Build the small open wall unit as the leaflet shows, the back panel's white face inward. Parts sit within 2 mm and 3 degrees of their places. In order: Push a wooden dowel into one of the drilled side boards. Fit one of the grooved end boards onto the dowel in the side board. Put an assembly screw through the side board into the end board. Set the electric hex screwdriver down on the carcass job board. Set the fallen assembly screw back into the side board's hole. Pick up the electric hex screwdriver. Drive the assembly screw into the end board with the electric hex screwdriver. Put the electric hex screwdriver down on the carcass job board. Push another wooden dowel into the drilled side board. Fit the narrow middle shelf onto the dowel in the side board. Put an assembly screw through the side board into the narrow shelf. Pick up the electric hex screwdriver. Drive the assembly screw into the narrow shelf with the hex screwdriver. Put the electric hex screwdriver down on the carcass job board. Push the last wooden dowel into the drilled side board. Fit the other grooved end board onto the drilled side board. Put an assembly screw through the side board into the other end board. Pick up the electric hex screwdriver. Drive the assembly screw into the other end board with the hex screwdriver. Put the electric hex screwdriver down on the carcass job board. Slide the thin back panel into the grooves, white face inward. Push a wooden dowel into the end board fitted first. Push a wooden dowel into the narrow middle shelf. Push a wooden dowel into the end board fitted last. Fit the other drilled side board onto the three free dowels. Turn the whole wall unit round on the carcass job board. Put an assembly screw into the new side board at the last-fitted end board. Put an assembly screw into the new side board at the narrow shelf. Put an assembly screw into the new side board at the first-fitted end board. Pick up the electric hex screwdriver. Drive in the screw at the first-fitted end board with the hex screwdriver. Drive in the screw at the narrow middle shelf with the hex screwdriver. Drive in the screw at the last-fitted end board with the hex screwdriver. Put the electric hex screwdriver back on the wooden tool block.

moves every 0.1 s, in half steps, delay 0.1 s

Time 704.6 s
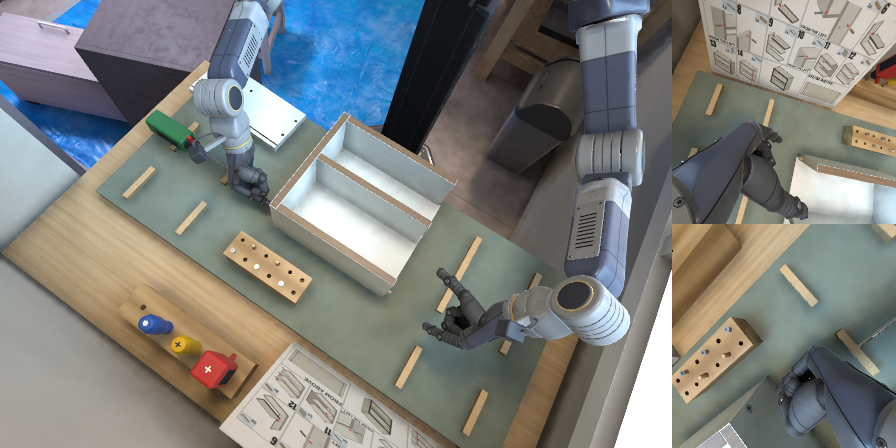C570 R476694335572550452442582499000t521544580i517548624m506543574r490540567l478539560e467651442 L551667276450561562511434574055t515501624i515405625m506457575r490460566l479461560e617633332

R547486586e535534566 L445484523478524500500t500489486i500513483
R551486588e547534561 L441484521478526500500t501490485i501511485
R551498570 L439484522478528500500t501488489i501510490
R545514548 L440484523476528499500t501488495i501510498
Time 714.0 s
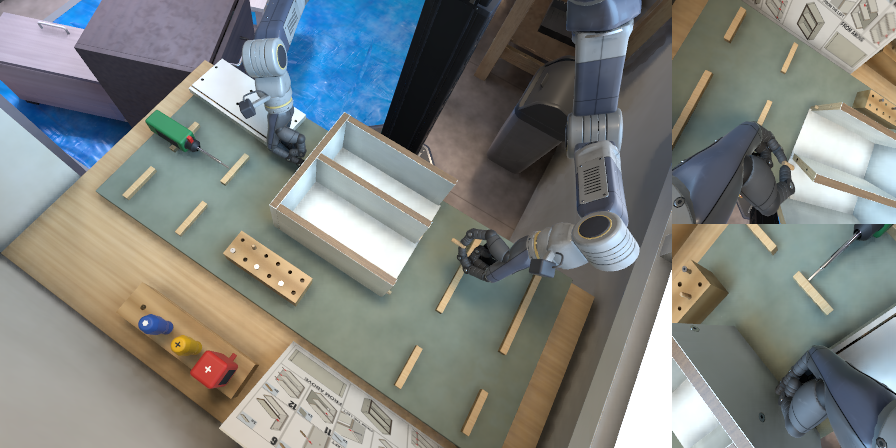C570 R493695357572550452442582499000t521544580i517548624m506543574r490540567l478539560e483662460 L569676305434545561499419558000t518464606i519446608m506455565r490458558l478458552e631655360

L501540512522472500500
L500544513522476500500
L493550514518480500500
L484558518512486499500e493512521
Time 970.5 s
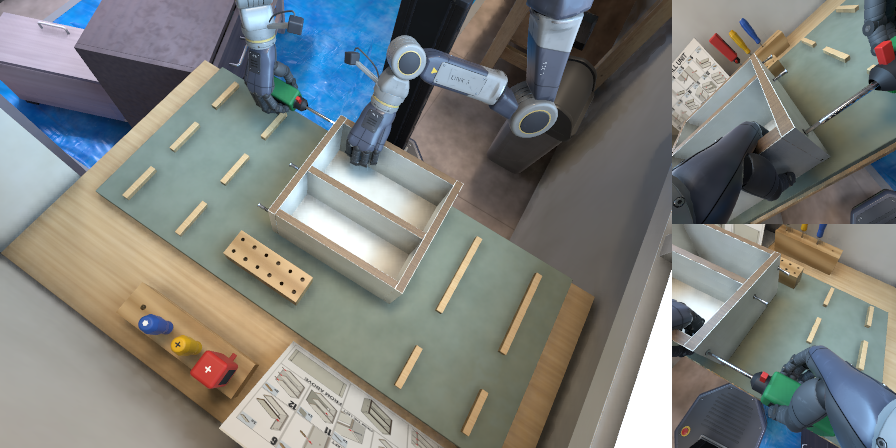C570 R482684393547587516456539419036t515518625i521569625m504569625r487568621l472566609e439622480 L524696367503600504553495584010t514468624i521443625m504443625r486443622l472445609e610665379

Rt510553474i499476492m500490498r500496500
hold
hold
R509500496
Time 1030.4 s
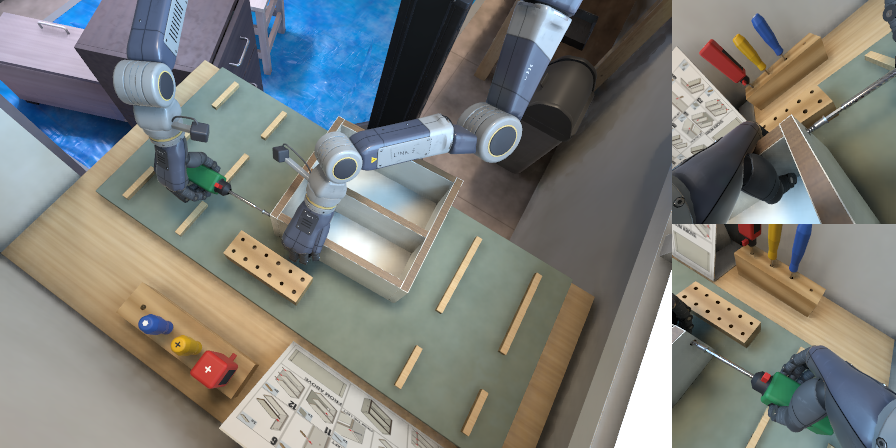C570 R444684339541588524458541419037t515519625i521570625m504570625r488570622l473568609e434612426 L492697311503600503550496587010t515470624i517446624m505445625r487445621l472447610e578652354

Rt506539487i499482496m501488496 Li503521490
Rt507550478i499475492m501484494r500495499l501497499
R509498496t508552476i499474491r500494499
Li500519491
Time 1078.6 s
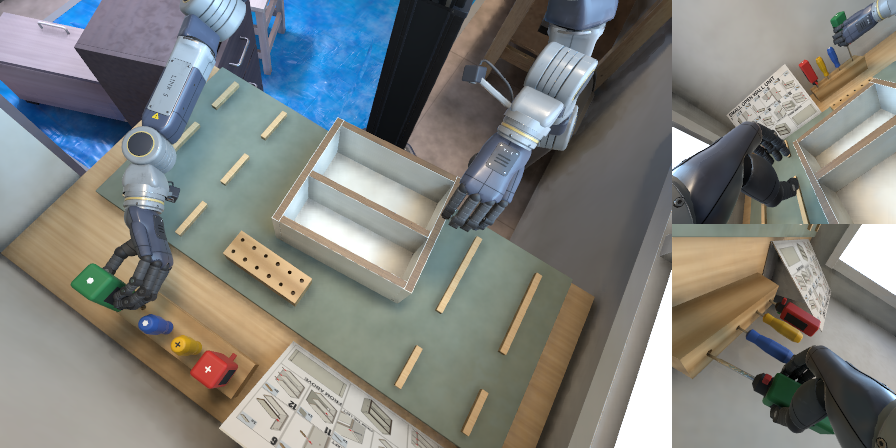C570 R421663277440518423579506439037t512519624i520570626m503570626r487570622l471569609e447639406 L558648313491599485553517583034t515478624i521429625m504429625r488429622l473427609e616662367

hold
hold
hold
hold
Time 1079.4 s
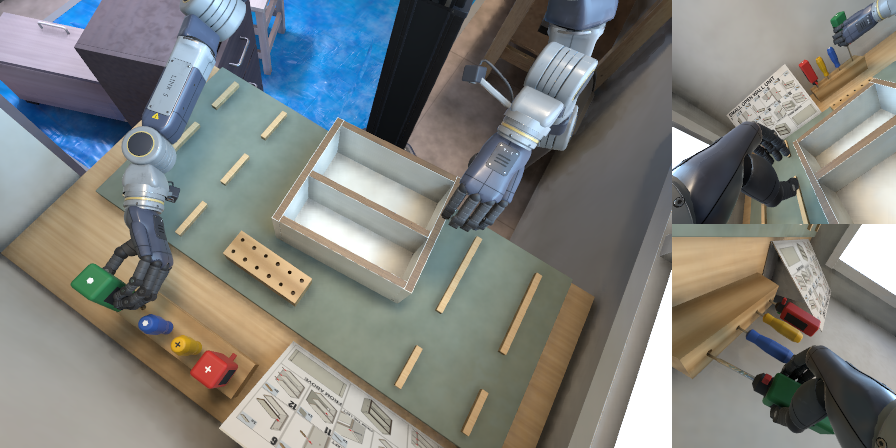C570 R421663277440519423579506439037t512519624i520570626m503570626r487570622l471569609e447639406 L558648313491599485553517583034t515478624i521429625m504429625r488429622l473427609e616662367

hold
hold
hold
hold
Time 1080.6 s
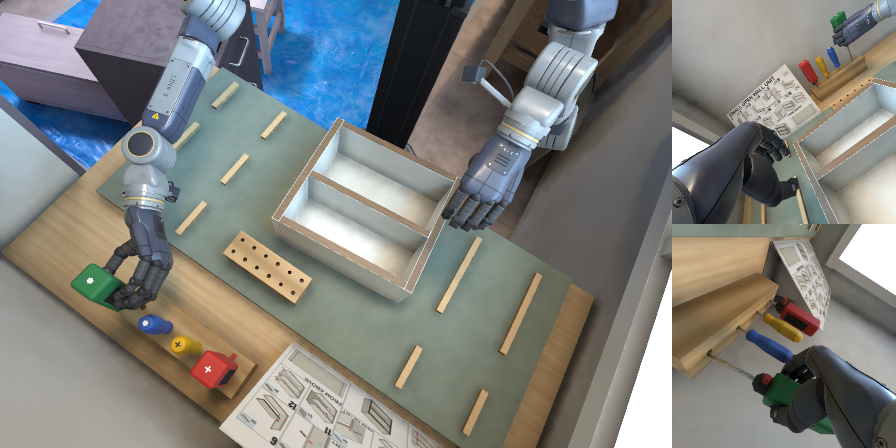C570 R421663277440519423579506439037t512519624i520570626m503570626r487570622l471569609e447639406 L558648313491599485553517583034t515478624i521429625m504429625r488429622l473427609e616662367

R490526502
R490520502
R490516502
R493510501
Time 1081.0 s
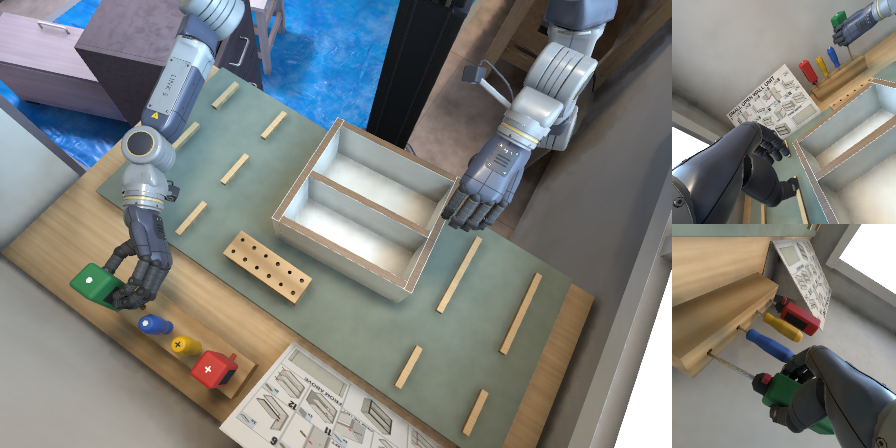C570 R420663277439519423579506439037t513519625i520570626m504570626r487570622l472569609e446638406 L558648313491599485553517583034t515478624i521429625m504429625r488429622l473427609e616662367

R495504502
R495502502
R496500500t502533490l500499500
hold
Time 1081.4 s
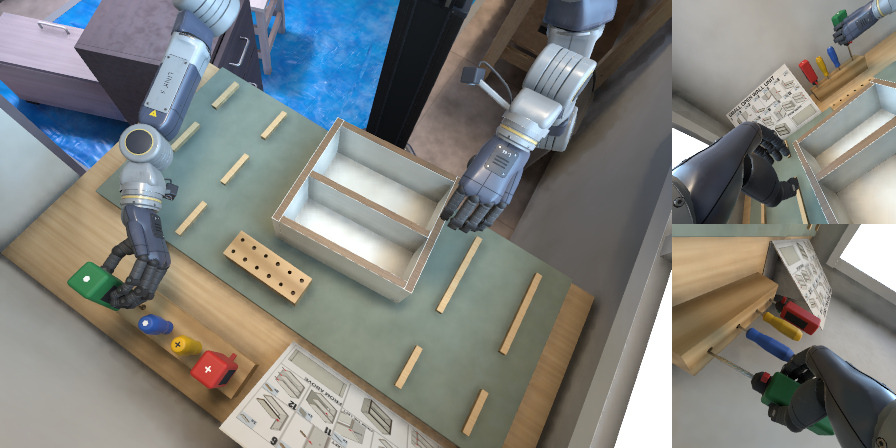C570 R420662278439520423579506439037t515519625i521570626m504570626r488570622l473568609e445637407 L558648313491599485553517583034t515478624i521429625m504429625r488429622l473427609e616662367

hold
R497502501
Rt500533490i499482495
hold
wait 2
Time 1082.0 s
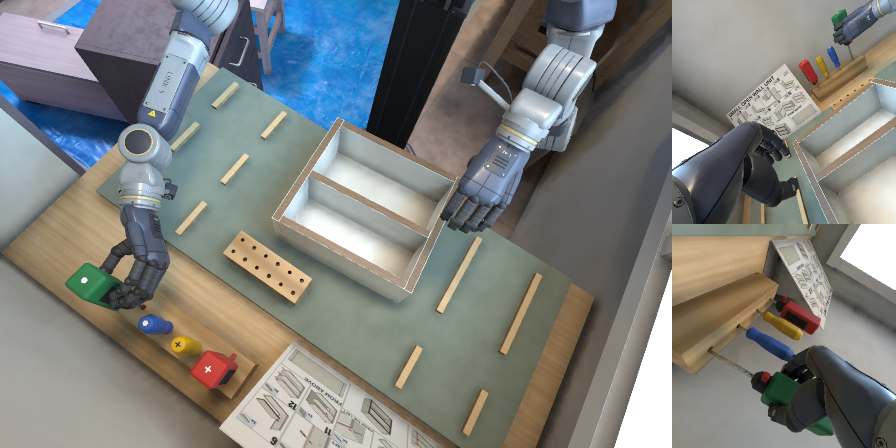C570 R420662277439521424579506439037t515519625i521570626m504570626r488570622l473568609e444636407 L558648313492599485553517583034t515478624i521429625m504429625r488429622l473427609e616662367

hold
R499504502t499533490
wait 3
R497500501
R497496501t498533490
R497494501
R500492500
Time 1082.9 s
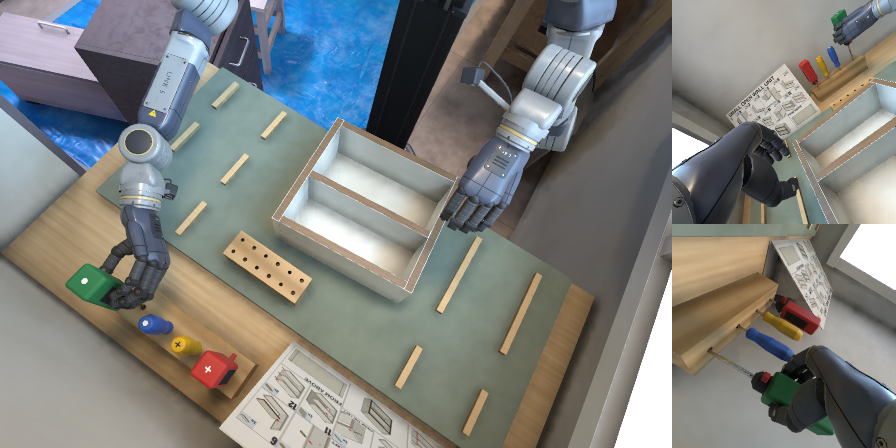C570 R420662277439521424579506439037t514519625i521570626m504570626r488570622l473568609e444636407 L558648313492599485553517583034t515478624i521429625m504429625r488429622l473427609e616662367

hold
R502500501
hold
hold
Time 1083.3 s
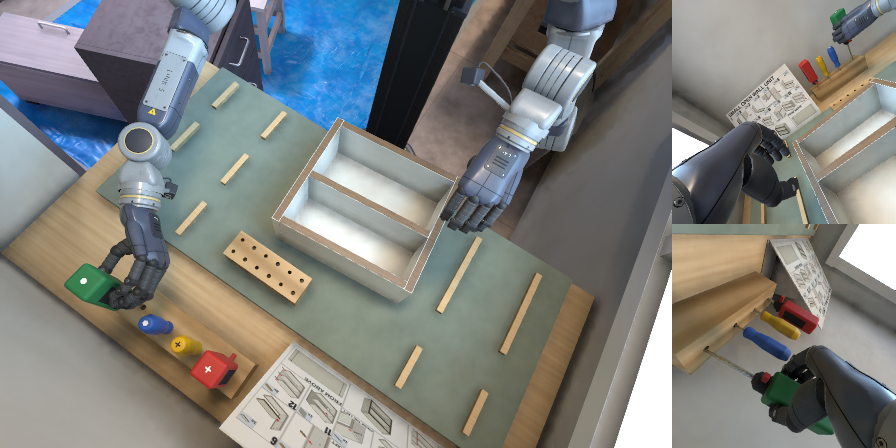C570 R421661277439521423579506439037t514519625i521570626m504570626r488570622l473568609e443635407 L558648313492599485553517583034t515478624i521429625m504429625r488429622l473427609e616662367

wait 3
R499502502
R499506502t497533490i500483495
R499510502
R499512502
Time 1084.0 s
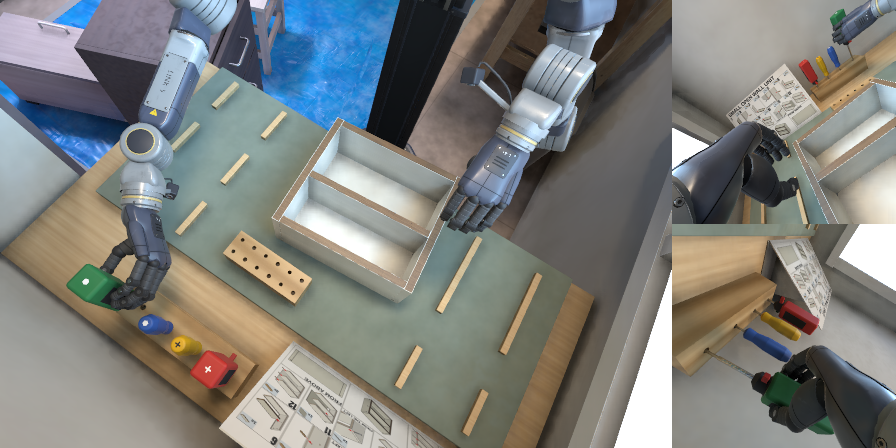C570 R421662277439521424579506439037t513519625i521570626m504570626r488570622l472569609e444636407 L558648313492599485553517583034t515478624i521429625m504429625r488429622l473427609e616662367

R499512502
R497510501
hold
hold
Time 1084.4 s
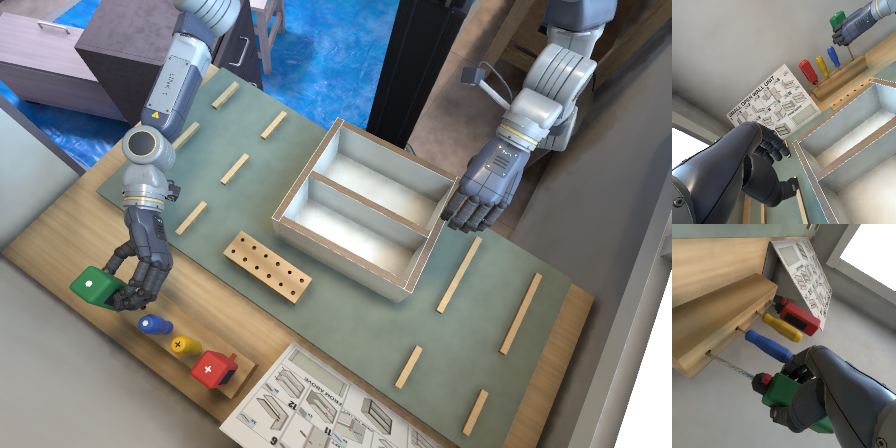C570 R421663277439520423579506439037t512519625i521570626m504570626r488570622l472569609e445637407 L558648313491599485553517583034t515478624i521429625m504429625r488429622l473427609e616662367

hold
hold
hold
hold
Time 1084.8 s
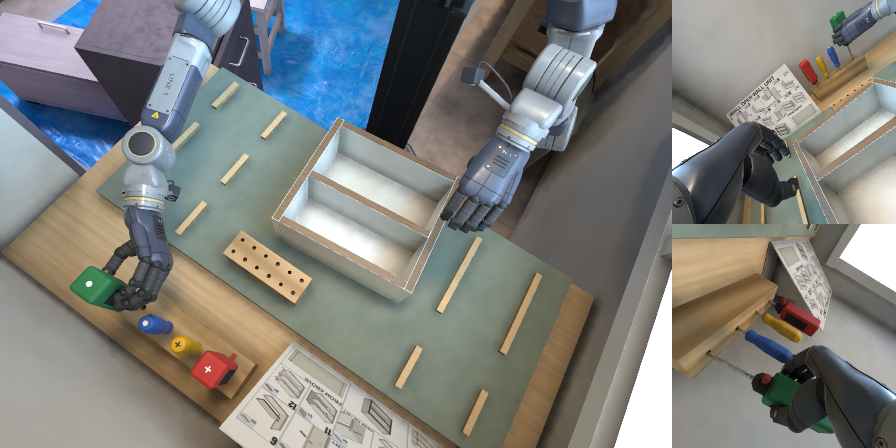C570 R421663277439520423579506439037t512519625i521570626m504570626r488570622l472569609e445637407 L558648313491599485553517583034t515478624i521429625m504429625r488429622l473427609e616662367

hold
hold
hold
hold
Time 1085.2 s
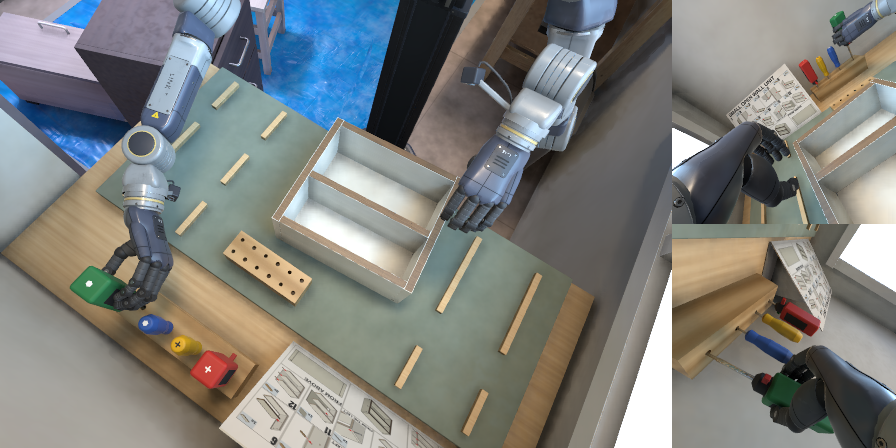C570 R421663277439520423579506439037t512519625i521570626m504570626r488570622l472569609e445637407 L558648313491599485553517583034t515478624i521429625m504429625r488429622l473427609e616662367

Rt500533491l500498500
hold
hold
hold
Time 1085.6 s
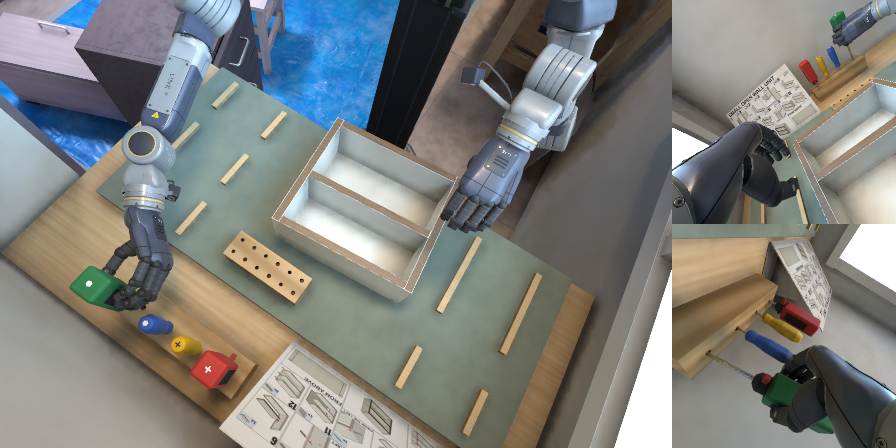C570 R421663277439520423579506439037t512519625i521570625m504570626r488570622l472569609e445637407 L558648313491599485553517583034t515478624i521429625m504429625r488429622l473427609e616662367

hold
hold
hold
hold
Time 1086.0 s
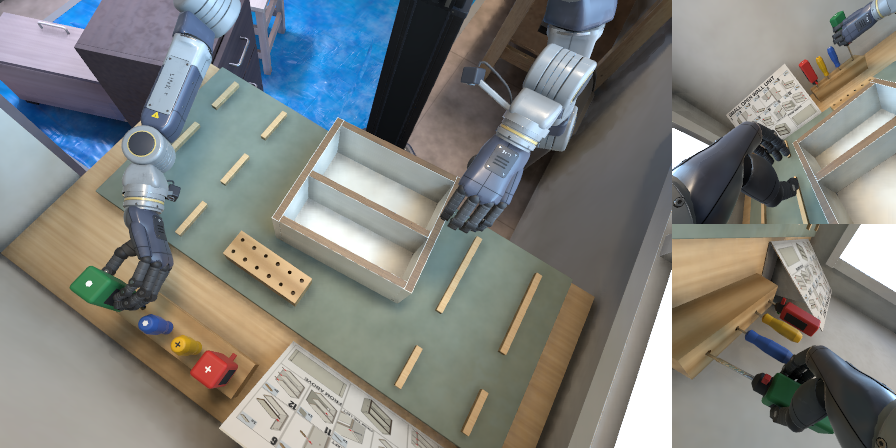C570 R421663277439520423579506439037t512519625i521570625m504570626r488570622l472569609e445637407 L558648313491599485553517583034t515478624i521429625m504429625r488429622l473427609e616662367

hold
hold
Rt501533490
hold
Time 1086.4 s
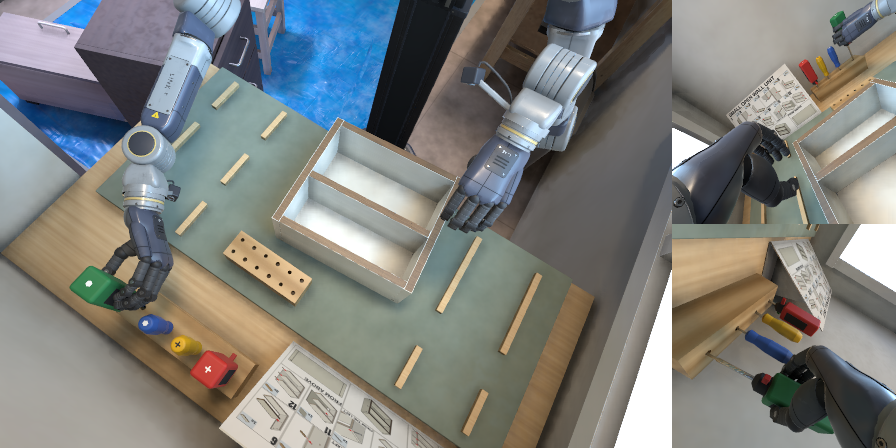C570 R421663277439520423579506439037t512519625i521570625m504570626r488570622l472569609e445637407 L558648313491599485553517583034t515478624i521429625m504429625r488429622l473427609e616662367

hold
hold
hold
hold
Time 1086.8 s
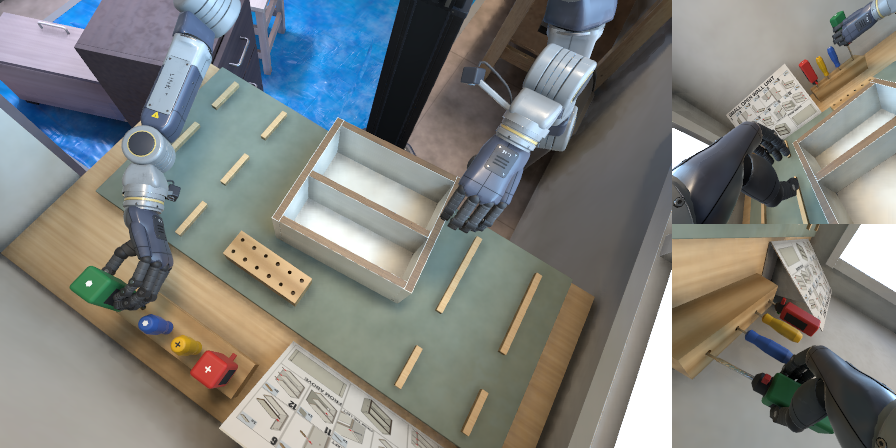C570 R421663277439520423579506439037t512519625i521570625m504570626r488570622l472569609e445637407 L558648313491599485553517583034t515478624i521429625m504429625r488429622l473427609e616662367

hold
hold
hold
hold
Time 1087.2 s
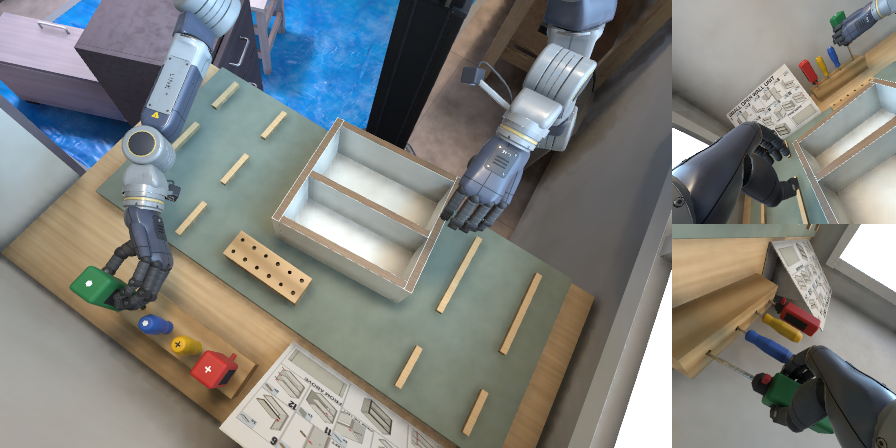C570 R421663277439520423579506439037t512519625i521570625m504570626r488570622l472569609e445637407 L558648313491599485553517583034t515478624i521429625m504429625r488429622l473427609e616662367

hold
hold
hold
hold
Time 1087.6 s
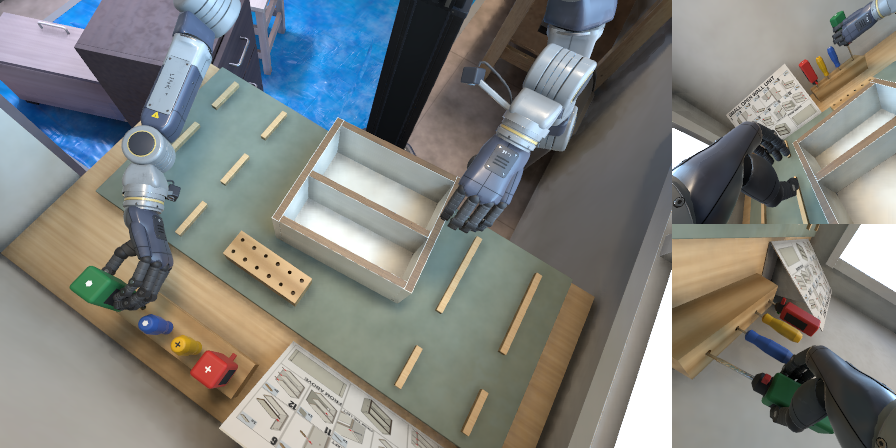C570 R421663277439520423579506439037t512519625i521570625m504570626r488570622l472569609e445637407 L558648313491599485553517583034t515478624i521429625m504429625r488429622l473427609e616662367

hold
hold
hold
hold
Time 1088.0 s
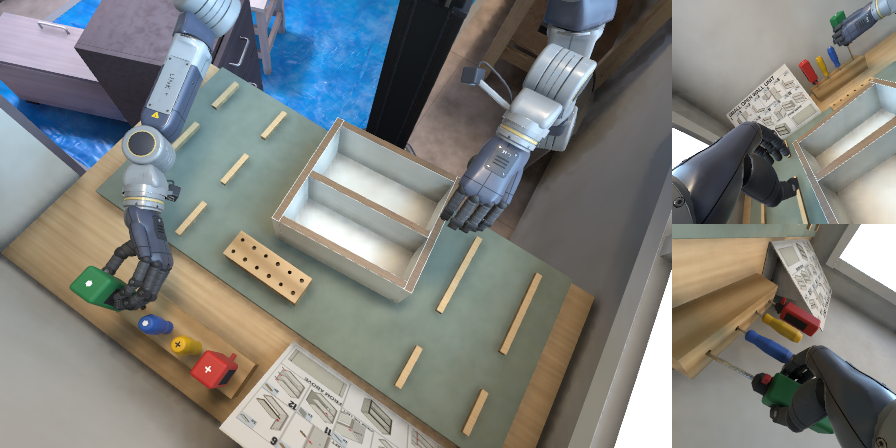C570 R421663277439520423579506439037t512519625i521570625m504570626r488570622l472569609e445637407 L558648313491599485553517583034t515478624i521429625m504429625r488429622l473427609e616662367

Rt502533490
hold
hold
hold
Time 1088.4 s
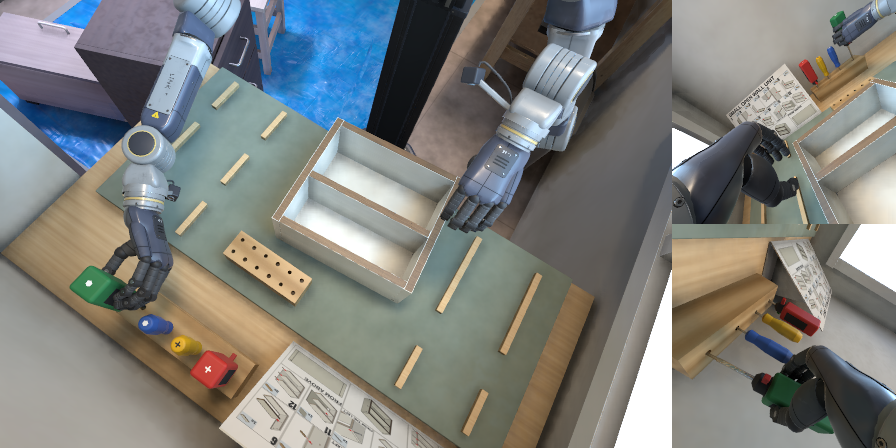C570 R421663277439520423579506439037t512519625i521570625m504570626r488570622l472569609e445637407 L558648313491599485553517583034t515478624i521429625m504429625r488429622l473427609e616662367

hold
hold
hold
hold
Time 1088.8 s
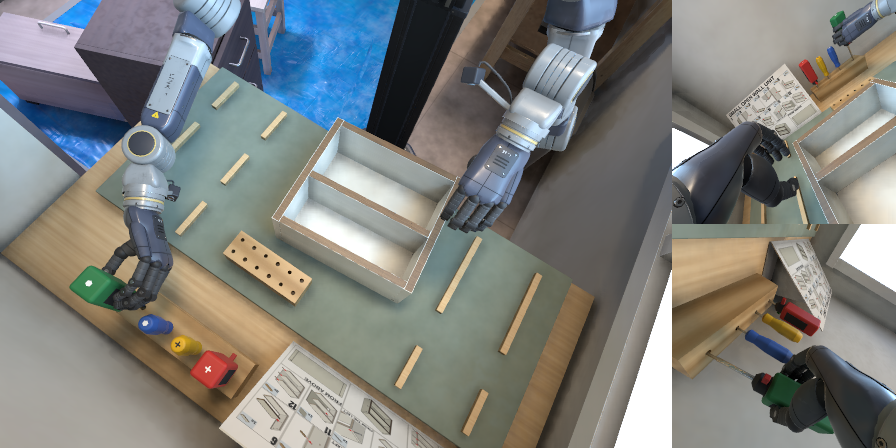C570 R421663277439520423579506439037t512519625i521570625m504570626r488570622l472569609e445637407 L558648313491599485553517583034t515478624i521429625m504429625r488429622l473427609e616662367

hold
hold
hold
hold
